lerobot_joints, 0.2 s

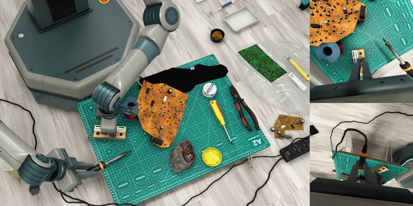R joints 37 33 -40 71 77 -76 -74, 641 -229 351, 1 54 -84, -100 2 0, 19. L joints 44 -1 -71 73 41 -91 -59, 540 -94 314, 0 0 -100, 83 -56 0, 8. Torso joints 379. Base. Camera 1090 -295 1584, -40 27 -88, 53 85 2
{"right_j1.pos": 36.8, "right_j2.pos": 33.1, "right_j3.pos": -40.1, "right_j4.pos": 70.8, "right_j5.pos": 77.4, "right_j6.pos": -76.1, "right_j7.pos": -74.4, "right_grip.pos": 15, "left_j1.pos": 44.5, "left_j2.pos": -0.7, "left_j3.pos": -71.2, "left_j4.pos": 72.7, "left_j5.pos": 41.3, "left_j6.pos": -90.6, "left_j7.pos": -58.9, "left_grip.pos": 7, "t1.pos": 379.0, "forward.pos": 0.0, "left.pos": 0.0, "turn_left.pos": 0.0}

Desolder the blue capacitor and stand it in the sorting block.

{"right_j1.pos": 36.8, "right_j2.pos": 33.1, "right_j3.pos": -40.1, "right_j4.pos": 70.8, "right_j5.pos": 77.4, "right_j6.pos": -76.1, "right_j7.pos": -74.4, "right_grip.pos": 0, "left_j1.pos": 44.4, "left_j2.pos": -0.7, "left_j3.pos": -71.3, "left_j4.pos": 72.2, "left_j5.pos": 41.1, "left_j6.pos": -90.1, "left_j7.pos": -59.1, "left_grip.pos": 0, "t1.pos": 379.1, "forward.pos": -0.1, "left.pos": 0.1, "turn_left.pos": 0.0}
